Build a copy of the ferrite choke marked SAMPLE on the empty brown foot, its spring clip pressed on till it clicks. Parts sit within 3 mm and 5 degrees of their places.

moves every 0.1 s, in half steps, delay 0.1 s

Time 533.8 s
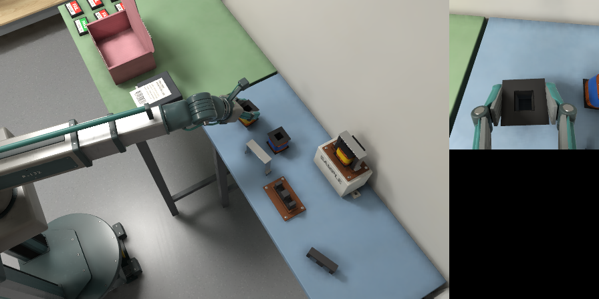C562 R508750418557569545562500422051e452713385

R530400415
R542406384499506498500
R551418361502510499500
R557438349500514500500
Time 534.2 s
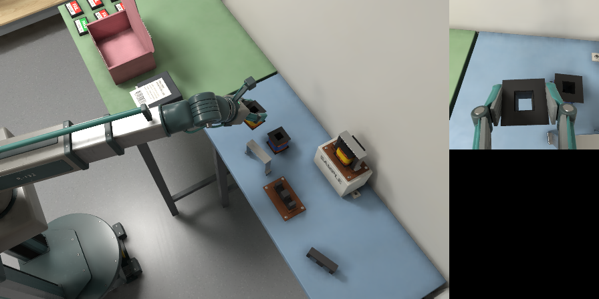C562 R513735404558569544561500420051e455700376

R561454341500514500500
R562472338500514500500
R561488336500514500500
R559512342500514500500
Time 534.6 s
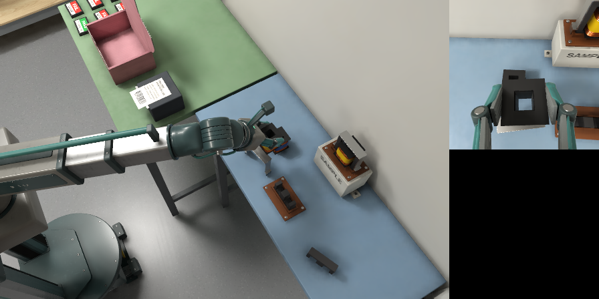C562 R523728378561569540554500416051e463693357

R554532352499514498500
R544552383
R530562415
R515562452500504500500
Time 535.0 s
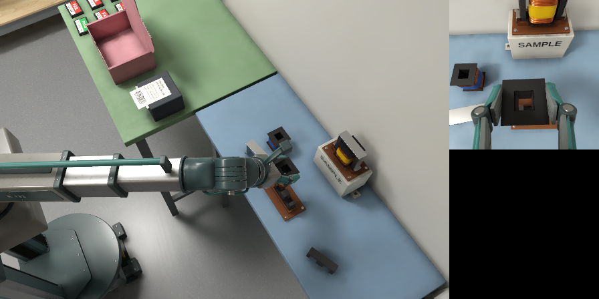C562 R532733355564569536549500413051e470696338

R507554476
R501534491
R499516498
hold
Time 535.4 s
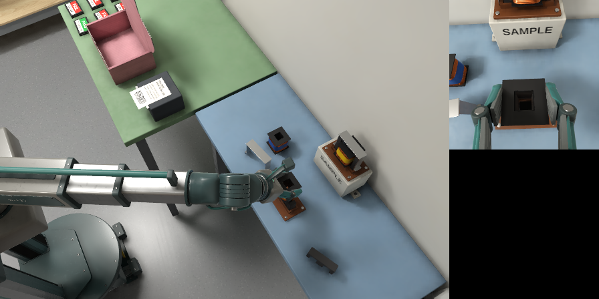C562 R534742351564569535548500412051e472704333

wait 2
R500502500
R497506499
R497514499
R497522499
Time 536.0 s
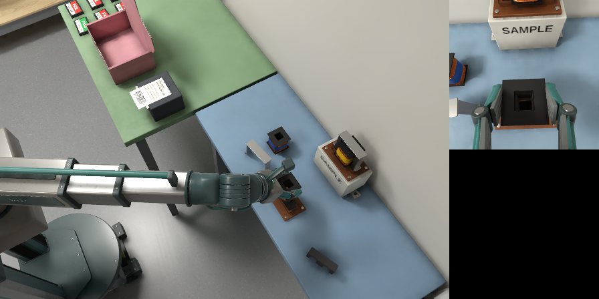C562 R534743351564569535548500412051e472705333

R497532499
R500538500
R500536500498500501500
R500528500
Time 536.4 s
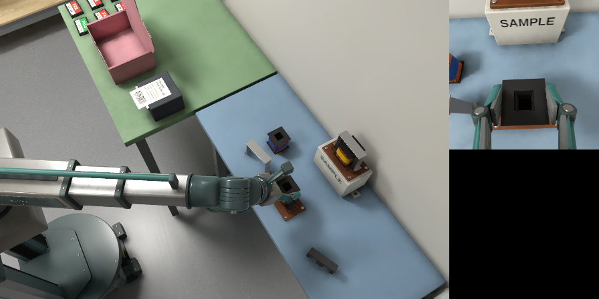C562 R533748351564569535548500412051e472709333

R498516501
hold
R497500499
hold
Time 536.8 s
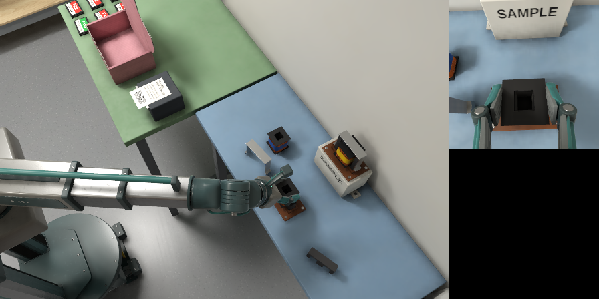C562 R533752351564569534548500412051e472713334

hold
hold
R500500500500498500529
hold
hold
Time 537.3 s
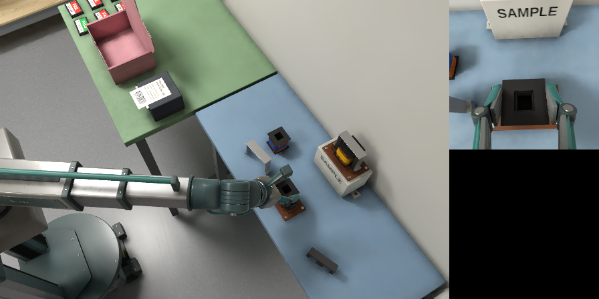C562 R533751351564569534548500412052e472713333

hold
hold
hold
hold
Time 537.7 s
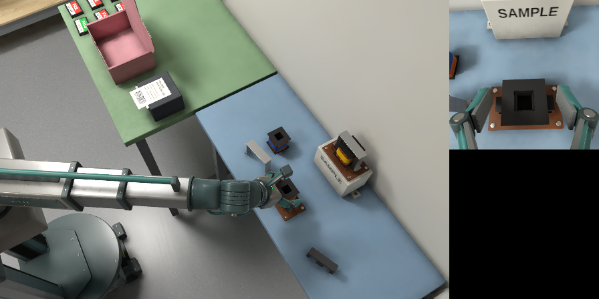C562 R533752351563569535548500412080e472713333

hold
R500486500500500500516
R501470497
R508452480500496500500
R517446458502490499500
R534448422502482499500
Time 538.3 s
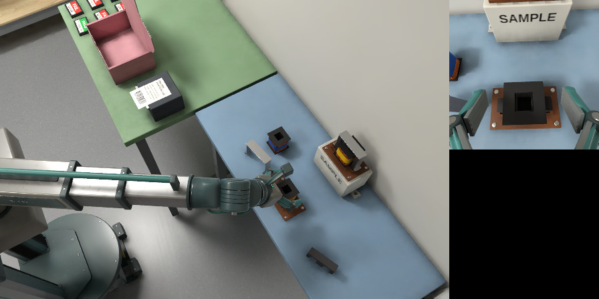C562 R533748350563569535549500413095e472709332

R547452392502474499500
R557466366501468497500
R562480351503464497500
R562500349503462497500
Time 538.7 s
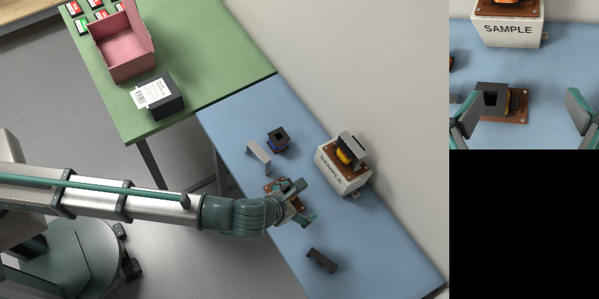C562 R540740335559569543559500419096e482703315

R559518354503464497500
R549536379501470497500
R537550406501478497500
R523552443502486499500
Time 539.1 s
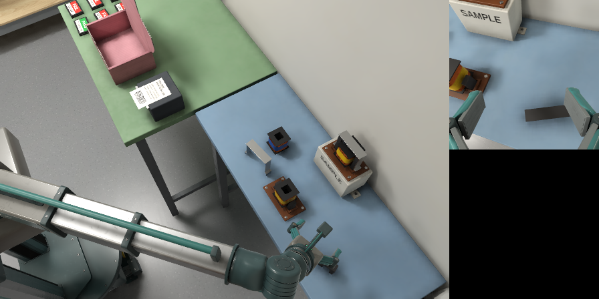C562 R550741311550567555574500433096e497705288

R512548468
R504532488
hold
R501504497
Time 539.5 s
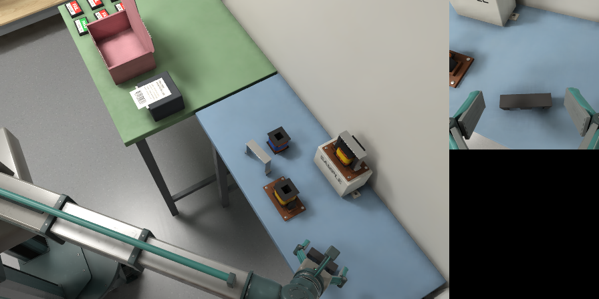C562 R552749304547566559578500438096e503712279

hold
hold
R503518503
R505536509
R508552512
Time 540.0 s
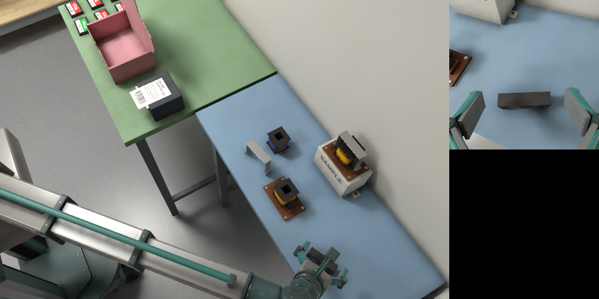C562 R553750303547566559578500438096e503713279

R508554512
R507546508
R506536504
R503524503
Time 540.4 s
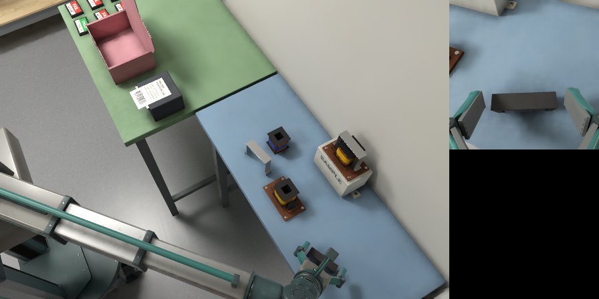C562 R554758305547566559578500438096e504720280

hold
hold
hold
R500500500500498500460
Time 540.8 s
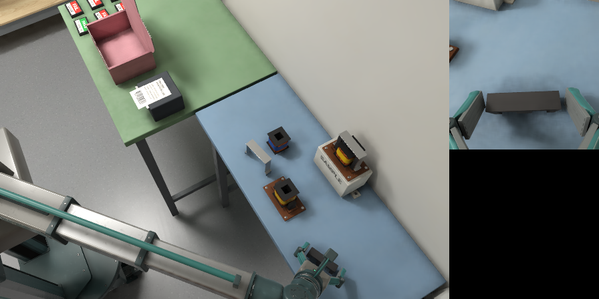C562 R554761305547566559578500438096e504723281

R500500500500498500460
R500500500500500500460
R500500500500500500460
R500500500500500500460
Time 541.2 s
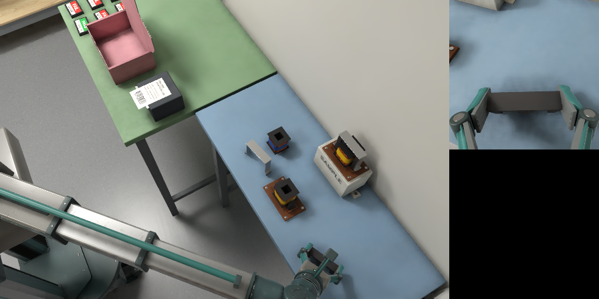C562 R554761305546566559578500438080e505723280

R500500500500500500490
R500500500500500500490
R500500500498500501490
hold
hold
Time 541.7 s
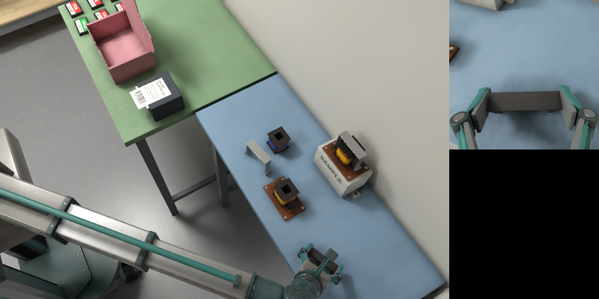C562 R554761305546566559579500438080e504723280

R500500500499500498500
hold
hold
R500502500500500500500
hold
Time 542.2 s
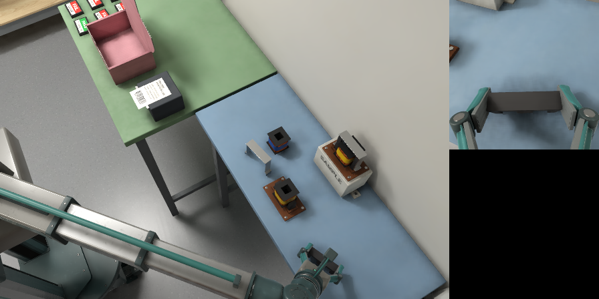C562 R554761305547566559579500438080e504723281

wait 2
R500486500
R499470503
R493450517500504500500
R483436536500508500500
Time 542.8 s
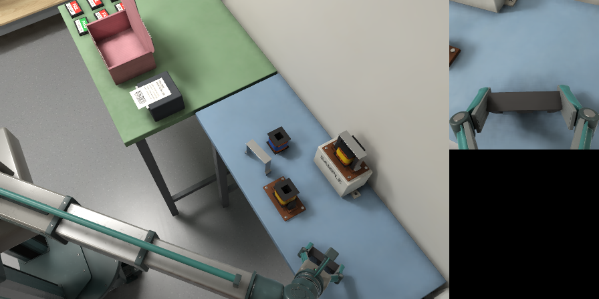C562 R554759306546566559578500438080e504721281

R470428566500516500500
R458422593499524498500
R445426617499530498500
R439432634499532498500
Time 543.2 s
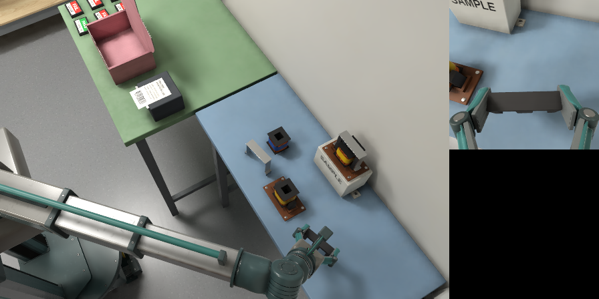C562 R550748316552567554572500431080e498712290

R436444639500534500500
R436456639502534499500
R443476622502530499500
R451494602502526499500
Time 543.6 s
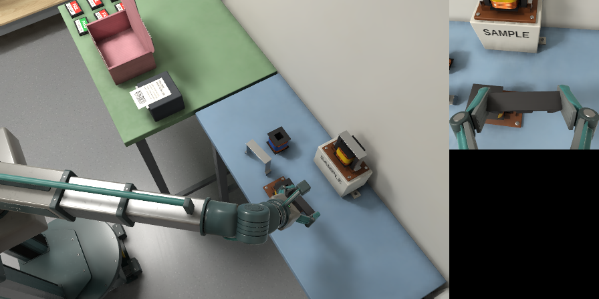C562 R539739339561567543558500418080e482703316

R467514569500518500500
R481528543
R492526520500504500500
hold
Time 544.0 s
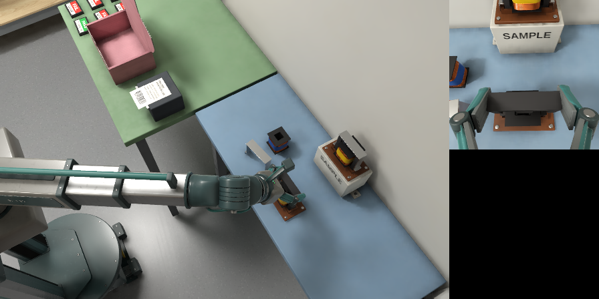C562 R534741350565566536549499413079e472704332

hold
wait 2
R497502499
R497504499
R497512499
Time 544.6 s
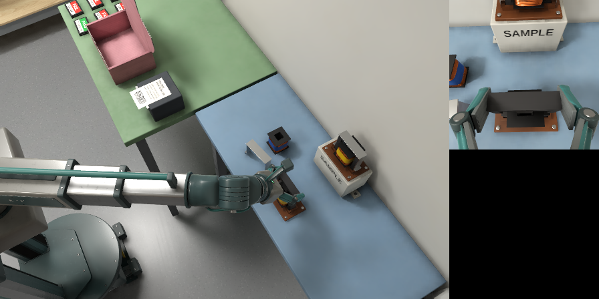C562 R534742351565566536549500413080e472706333

R499520498
R499532498
R500536500
R500534500
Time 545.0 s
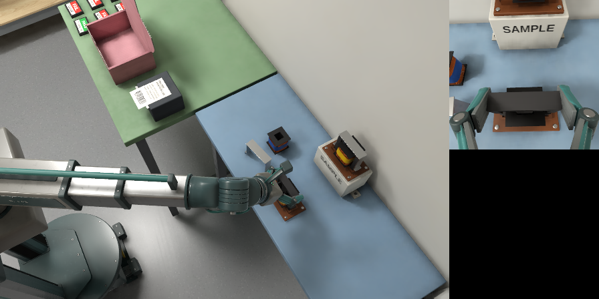C562 R534745351565566537549500413079e472709332

R498528501
hold
hold
R500502500
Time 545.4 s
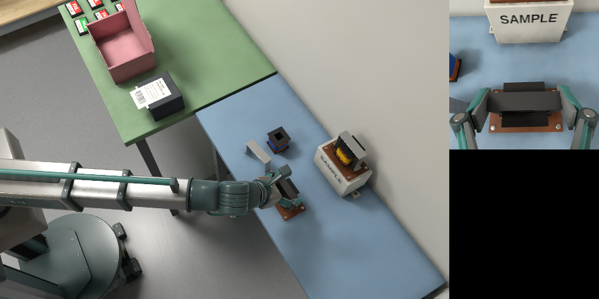C562 R534750351565566537549500413080e471713332

hold
hold
R500502500500500500516
hold
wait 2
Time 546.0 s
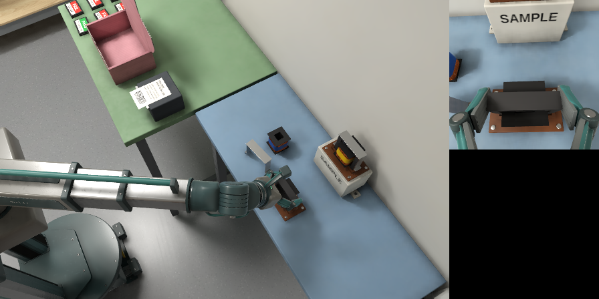C562 R533751351565566537549500413084e471713332

hold
hold
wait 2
R500486500
R501472502
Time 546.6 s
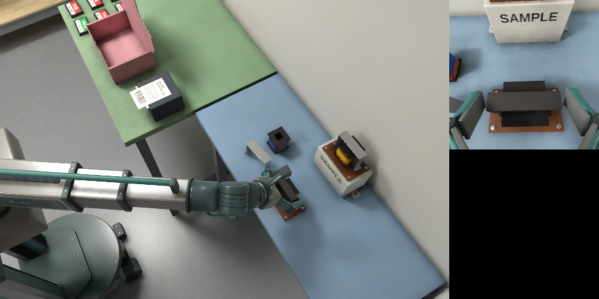C562 R533751351565566537549500413096e471713332

R496452508500498500500
R487440517501496497500
R468434543502492495500
R449438571506488492500
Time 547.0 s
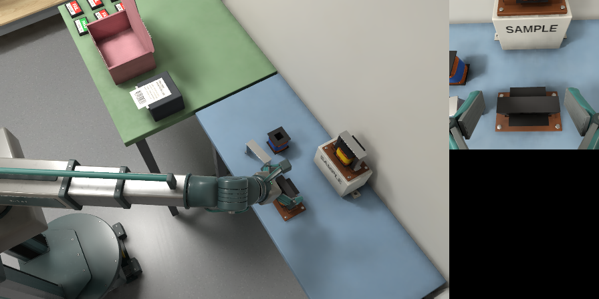C562 R533743352565566538550500413096e471708333

R430458597507482489500
R421480608509480488500
R426500602509482488500
R437514586507484491500
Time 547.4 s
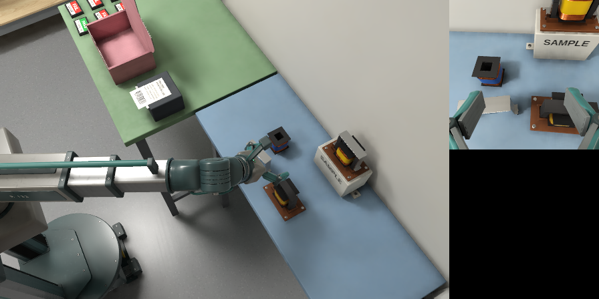C562 R522736368565561546558500418096e461704341

R454522563506488492500
R470526542
R485520522503496497500
R493512511
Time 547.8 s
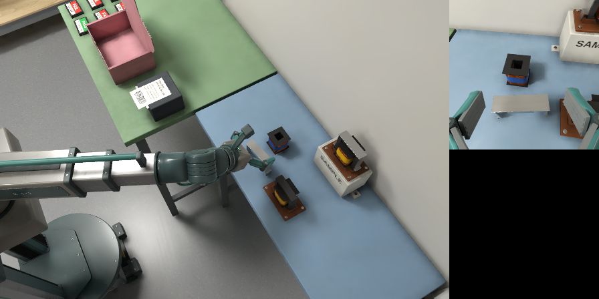C562 R514740378565556552563500422096e453708348

R499504503500498500500
hold
R500500500
hold
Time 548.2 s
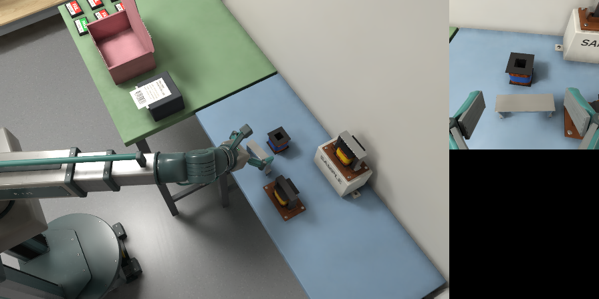C562 R514741379564556552563500423096e452710349

R503512501
R506532504
R510550509500502500500
R512560511
R512558509500502500500
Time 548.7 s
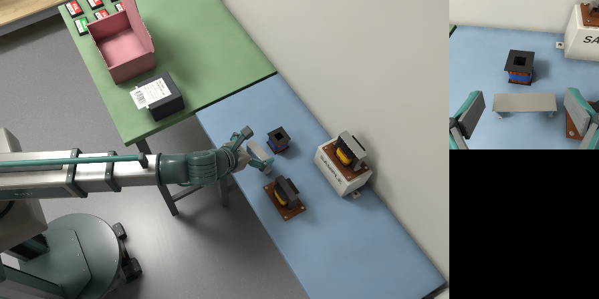C562 R514745379564556552563500423096e453713349

R509550507
R506536504
hold
hold
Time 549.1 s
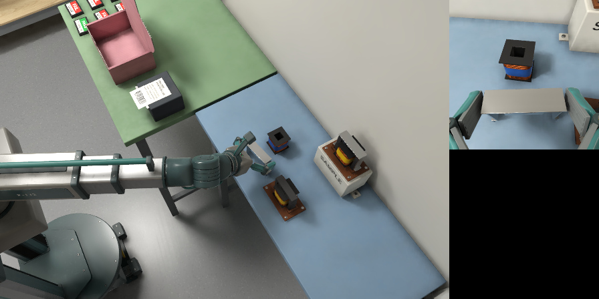C562 R516753381565556552563500422096e454720350

R500502500
hold
hold
R500500500500500500460
R500500500500500500460
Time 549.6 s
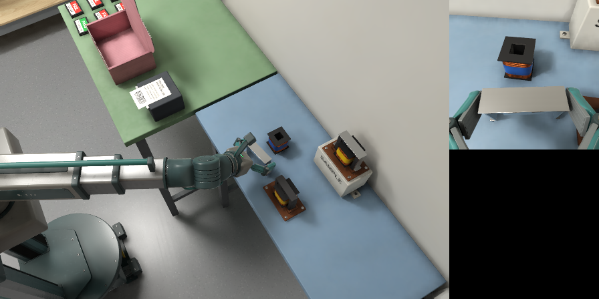C562 R516754381565556552563500422096e454721350

R500500500500500500460
R500500500500500500460
R500500500500500500490
R500500500500500500490
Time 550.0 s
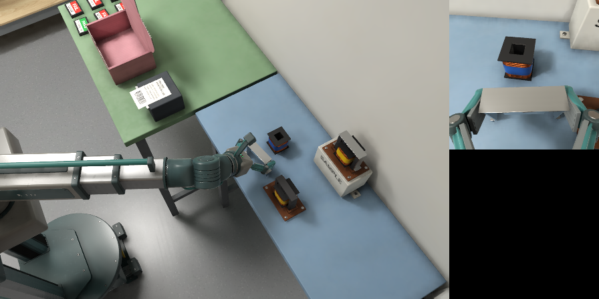C562 R516754381565556552563500422085e454721350

R500500500500500500490
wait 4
R500484500
R500466500
R502440495
R507420489500502500500
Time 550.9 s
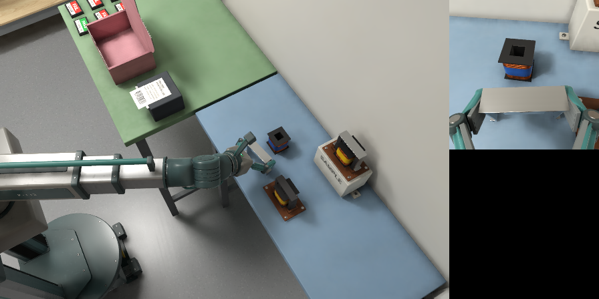C562 R516752381565556552563500422085e454720350

R519396470502506499500
R531378449502510499500
R549374421502514499500
R562386400500516500500
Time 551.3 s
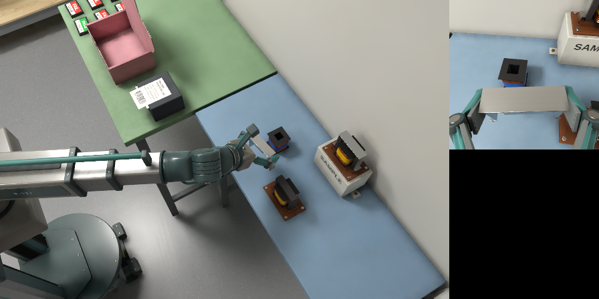C562 R518737377566556550561500420085e456707348

R573428383500520500500
R576476378500520500500
R561528402502518499500
R540564437
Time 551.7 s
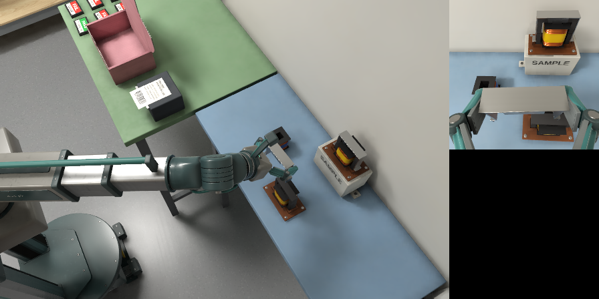C562 R529723359570556544552500415085e465695336

R517574471
R505566490
R499542496
hold
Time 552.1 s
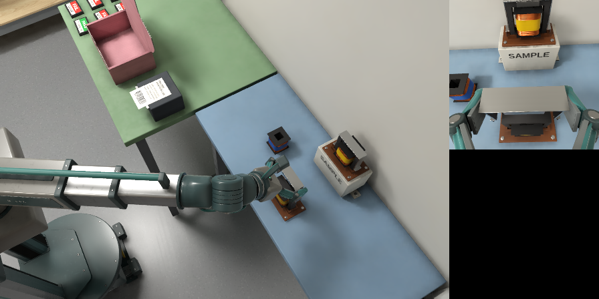C562 R534733351573555541548501413085e468704331

hold
hold
hold
R500500500498500501500
hold
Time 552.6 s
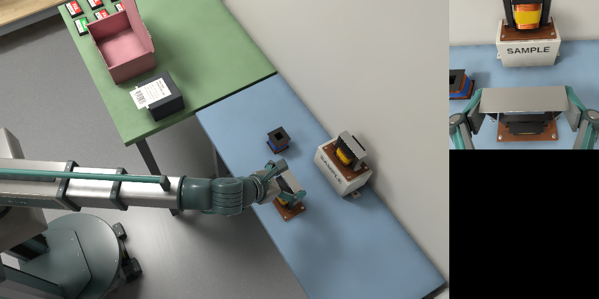C562 R534736351573556541548501412085e468706331

R500506500
R498512501
R498516501
R500514500
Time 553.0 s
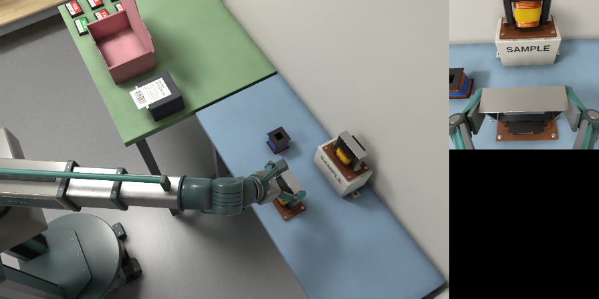C562 R534737351572556540548500412085e468706331

R500510500
hold
hold
hold
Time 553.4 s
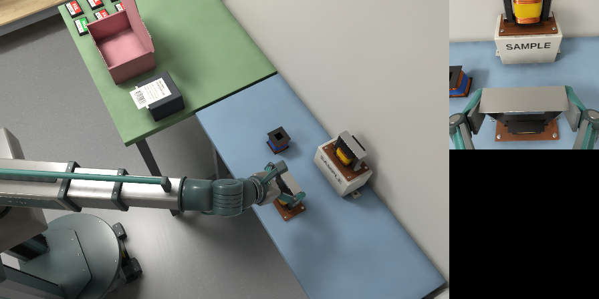C562 R534739351572556540548500412085e468708331

R500510500
R500522500
R500534500
R500542500
R500546500
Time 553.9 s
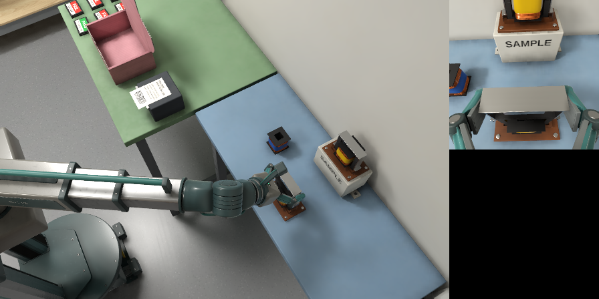C562 R534742351572556540548500412085e468710331

R500546500
R500540500
R500532500
R500526500
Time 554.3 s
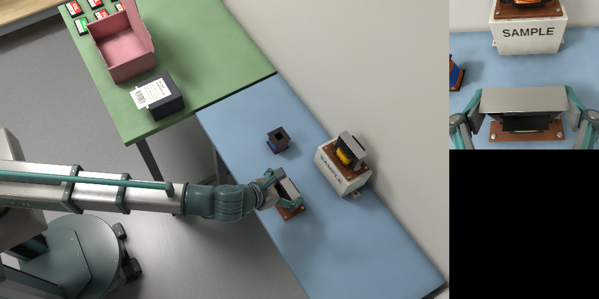C562 R534749351572556540548500412085e468717331

R498522501
R498522501
R500522500
hold
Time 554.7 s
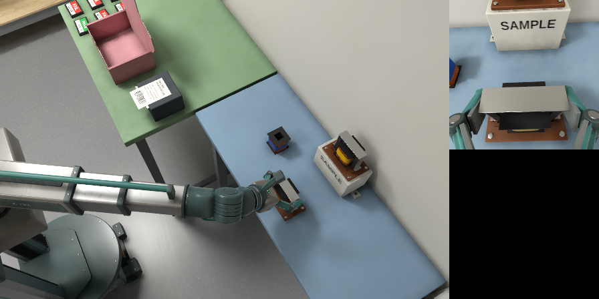C562 R534752351573556540548500412085e468720331

R500522500499500503500
hold
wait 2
R500514500
R500508500
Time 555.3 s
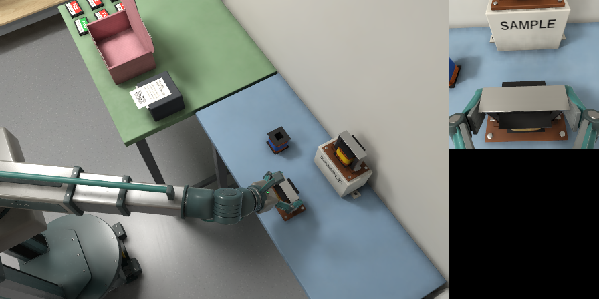C562 R534752351573555540548500412085e468721331

R500500500
R500496500
R500494500
hold
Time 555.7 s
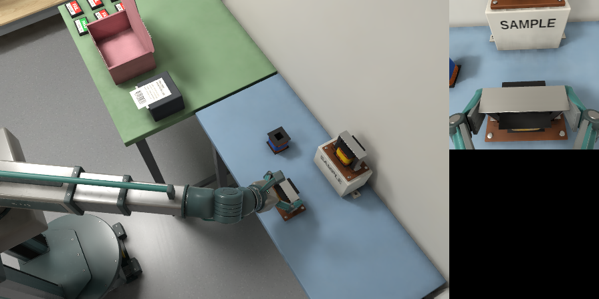C562 R534752351573556540548500412085e468720331

hold
R500494500500500500511
hold
hold
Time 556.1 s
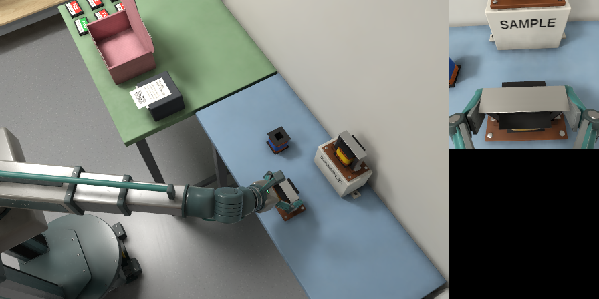C562 R534752351573556540548500412087e468719331

hold
hold
hold
R500488500
R498474501
